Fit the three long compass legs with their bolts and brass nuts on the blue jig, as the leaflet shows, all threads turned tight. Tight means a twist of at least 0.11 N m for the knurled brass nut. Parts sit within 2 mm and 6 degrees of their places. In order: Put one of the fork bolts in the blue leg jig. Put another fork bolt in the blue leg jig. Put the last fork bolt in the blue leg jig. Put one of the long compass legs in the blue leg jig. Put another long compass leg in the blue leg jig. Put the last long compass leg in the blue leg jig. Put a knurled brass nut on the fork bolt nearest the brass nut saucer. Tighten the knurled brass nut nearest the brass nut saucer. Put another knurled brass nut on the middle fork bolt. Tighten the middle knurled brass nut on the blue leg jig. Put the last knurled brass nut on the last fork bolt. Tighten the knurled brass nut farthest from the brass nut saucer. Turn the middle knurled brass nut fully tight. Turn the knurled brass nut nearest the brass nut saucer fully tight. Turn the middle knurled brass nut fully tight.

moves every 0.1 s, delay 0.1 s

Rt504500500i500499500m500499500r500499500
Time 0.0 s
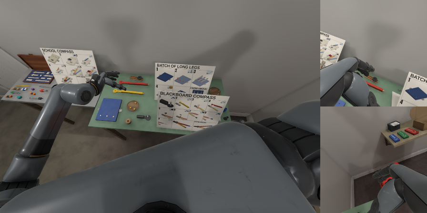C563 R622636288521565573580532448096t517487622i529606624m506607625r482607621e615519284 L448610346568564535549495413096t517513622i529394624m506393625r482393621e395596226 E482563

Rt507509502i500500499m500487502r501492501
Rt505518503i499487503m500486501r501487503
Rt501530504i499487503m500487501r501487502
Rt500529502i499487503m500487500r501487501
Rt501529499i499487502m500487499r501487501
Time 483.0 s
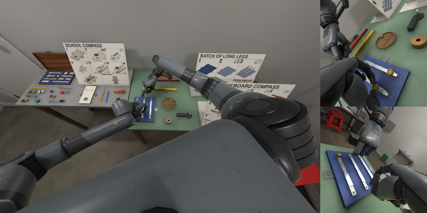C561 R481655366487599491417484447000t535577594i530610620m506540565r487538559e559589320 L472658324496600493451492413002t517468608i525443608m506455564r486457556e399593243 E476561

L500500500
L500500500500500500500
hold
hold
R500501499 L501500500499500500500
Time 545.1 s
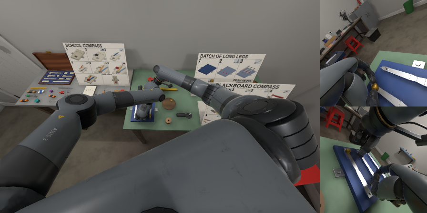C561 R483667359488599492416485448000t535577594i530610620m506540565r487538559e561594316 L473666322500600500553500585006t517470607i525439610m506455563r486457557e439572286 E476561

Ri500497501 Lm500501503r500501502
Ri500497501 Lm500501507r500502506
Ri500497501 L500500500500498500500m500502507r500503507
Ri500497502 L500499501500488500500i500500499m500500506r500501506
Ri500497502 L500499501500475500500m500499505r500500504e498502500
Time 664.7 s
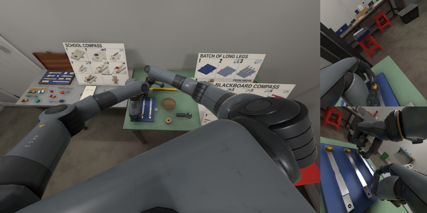C561 R470666360488599492416486448000t535577594i530610620m506540565r487538559e550593318 L461665323501600500505500600002t518468607i525442609m506455563r486457557e426577280 E476561

Ri500498501 L499501500500531500500
Ri500498501 L500501500500526500500
Ri500498501 L500501500500519500500
Ri500498501 L500501500500510500500t500495498i499507495
hold
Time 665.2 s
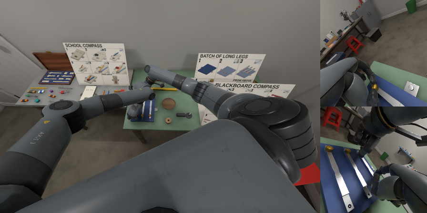C561 R470666360488599492416486448000t535577594i530610621m506540565r487538559e550593318 L460665323501600500553500585002t518467607i525442609m506455563r486457557e428575282 E476561

hold
hold
Ri500498500 Lt500498499i500504498
Lt500501500i500500501
Li500499500
Ri500498501 Lt500502500i500498500
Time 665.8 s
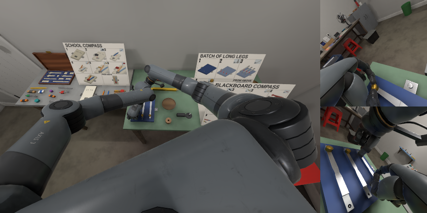C561 R470666360488599492416486448000t535577594i530610620m506540565r487538559e550593318 L460665322500600500555500584004t517469607i525441609m506455563r486457557e428575282 E476561

Ri500498501 Lt500502500i500497499
Ri500498501 Lt500504500i500496500
Lt500502500
Li500497500m500501504r500501504
L500499500500493500500m500500506r500501505
Ri500497501 L500498501500482500500m500500506r500501505
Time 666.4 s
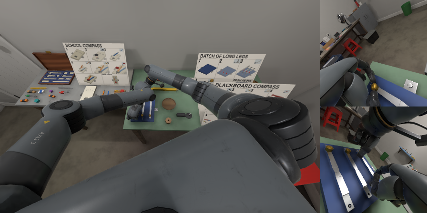C561 R470666360488599492416486448000t535577594i530610620m506540565r487538559e550593318 L460665322500600500554500584009t517472607i525436609m506456566r487458559e428575282 E476561

Ri500497501 L500498502500468500500m500500506r500501505e498502498
Ri500497501 L501499502500457500500m500500505r500501504
L501500502500451500500m500500504r500501504
L500501502500449500500
L499500502500449500500e472505485
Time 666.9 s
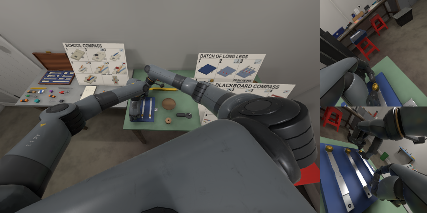C561 R470667359488599492416485448000t535577594i530610620m506540565r487538559e550593318 L461665323500600500486500599009t517472607i526436609m506456574r487460566e423578278 E476561

L499500502500450500500
L499500502500450500500
L499500502501449499500e462505469
L498500502501449499500
L498500501501449499500
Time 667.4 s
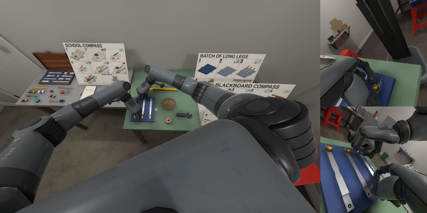C561 R470667359488599492416485448000t535577594i530610620m506540565r487538559e550593318 L461665324499600500416499554009t517472607i526436609m506456574r487460567e409581268 E476561

L498500500501450500500
Ri500498502 L497500501501450500500e472499464
L498501500501451500500
L499500499501454500500e488513462
Ri500498501 L501499498502456499500
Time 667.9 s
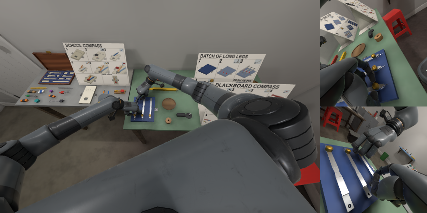C561 R470666360488599492416485448000t535577594i530610621m506540565r487538559e550593318 L459665325499600499410498456009t517472607i526436609m506456574r487460567e393584245 E476561

L501500498502455500500
Ri500498500 L500501498502456501500
L499501499502462501500
Ri500500499 L499500500502471501500
Ri500499500 L500500500501484501500
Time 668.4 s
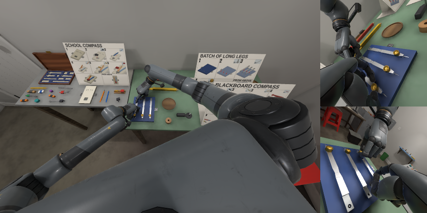C561 R470666360488599492416485448000t535577594i530610621m506540565r487538559e550593318 L459665325500600499460499408009t517472607i526436609m506456574r487460567e401600228 E476561

Ri500498500
hold
hold
Ri500497501
Ri500496502
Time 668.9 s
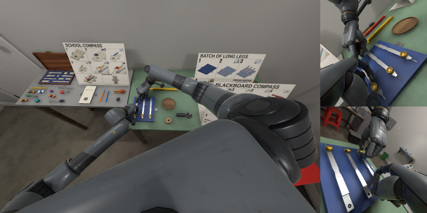C561 R470666360488599492416486448000t535577594i530610620m506540565r487538559e550593318 L458665325500600500474500404009t517472607i526436609m506456574r487460567e406604225 E476561

Ri500496502
L501500500
Ri500497501
Ri500498501
Ri500498501
Ri500498501 Lt500500501
Lt500496501i499505500
L500500501
Lt500496500i499505500
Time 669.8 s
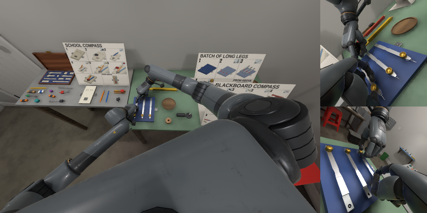C561 R470666360488599492416485448000t535577594i530610621m506540565r487538559e550593318 L459665325500600500474500404006t517470608i525438609m506456574r487460567e406604225 E476561

Lt500502500i499505500
L500500500t500502499i500501499
Lt501498498i500502498m500501499r500500499
Ri500497501 Lt501494497i500503497m500500497r500500497
Ri500497501 Lt501496498i500503498
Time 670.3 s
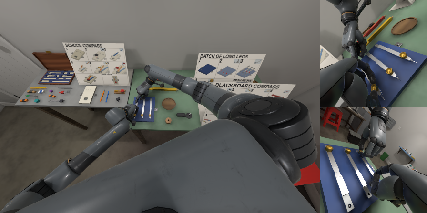C561 R470666360488599492416485448000t535577594i530610621m506540565r487538559e550593318 L459665325500600500474500404004t517470607i525442608m506456574r487460566e406604225 E476561

Ri500497501 L500500500500505500500t500497500i500502500m500500497r500500497
L500500501500512500500t500498500m500500497r500500497
L500500501500520500500i500503500m500500497r500500497
Ri500498501 L501501502500527499500t501497499i500504499m500500497r500500497
Ri500498501 L501501501499532499500t501496499i500504498m500500497
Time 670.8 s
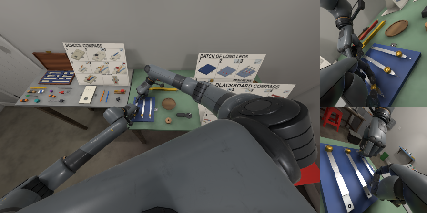C561 R470666360488599492416486448000t535577594i529610621m506540565r487538559e550593318 L459665325499600500453500412003t517469607i525442609m506456569r487460561e399597231 E476561

L500500501499533500500t501495499i500504498m500500497r500499498
L500500501500533500500t501494498m500500497r500499498
L501500501499533499500t500494498i499505497r500499498
L501501501499532499500t500493498i499506497m500499498r500499498e501477533
L501501501499532500500t500494498
